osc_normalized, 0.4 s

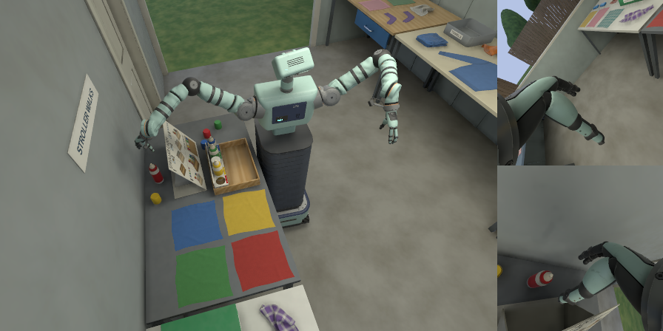R 151 -783 324, -8 5 -100, -52 -85 0, 72, tips 13 -3 104, 18 82 106, 3 82 105. L 416 376 398, 0 0 -100, -100 0 0, 81, tips 13 10 103, 18 -89 104, 3 -90 105. Base. Camera 1242 -365 1356, -64 6 -77, 18 98 -7

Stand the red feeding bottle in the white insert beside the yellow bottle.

[-0.101, -0.063, -0.132, 0.002, 0.002, -0.225, -0.80, 0.000, 0.000, 0.000, 0.000, 0.000, 0.000, 0.000, 0.000, 0.000, -0.001, 0.003, 0.000, 0.000, 0.000, 0.000, -1.00, 0.000, 0.000, 0.000, 0.000, 0.000, 0.000, 0.000, 0.000, 0.000, 0.000, 0.000, 0.000]
